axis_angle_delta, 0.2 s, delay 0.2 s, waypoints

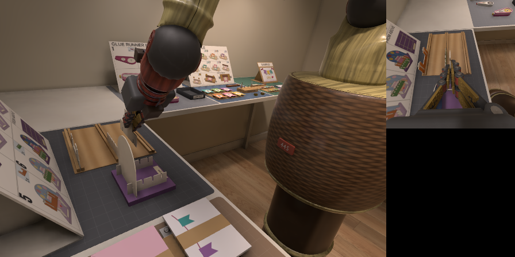R 615 -135 129, 18 -69 -70, -97 -23 -2, 1. Camera 669 390 356, -37 -83 -42, -93 37 8

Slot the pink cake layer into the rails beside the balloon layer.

position: -2.0 8.7 -1.3; rotation: 0.11 0.91 -0.41 1.3; gripper: 0.0
